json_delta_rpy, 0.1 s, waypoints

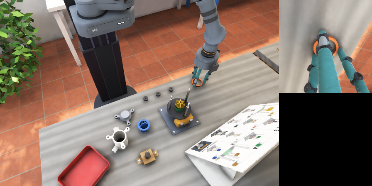R 465 411 856, 0 0 -100, -50 -87 0, 56. Base. Camera 894 -88 1581, -55 20 -81, 39 92 -4

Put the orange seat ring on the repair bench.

{"arm": {"position": {"x": 0.5, "y": -0.4, "z": -1.3}, "rotation": {"roll": 0.0, "pitch": 0.2, "yaw": 0.3}, "grip": 0.38}, "base": {"forward": 0.0, "left": 0.6, "turn_left": 0.0}}
